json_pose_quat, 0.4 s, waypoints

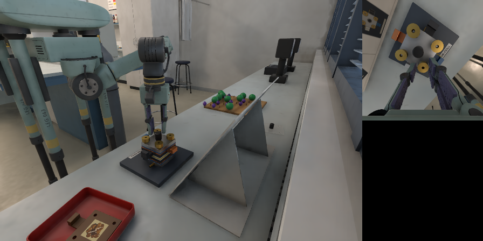R 580 27 112, 0 -1 -100, -86 -51 0, 30. Base. Camera 953 -372 386, -52 75 -42, 82 57 -1
{"arm": {"position": [0.580, 0.027, 0.112], "rotation": [0.004, 0.868, -0.497, 0.002], "gripper": 0.030}, "base": [0.000, 0.000, 0.000]}

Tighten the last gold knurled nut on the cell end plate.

{"arm": {"position": [0.579, 0.027, 0.111], "rotation": [0.003, 0.966, -0.260, 0.002], "gripper": 0.022}}
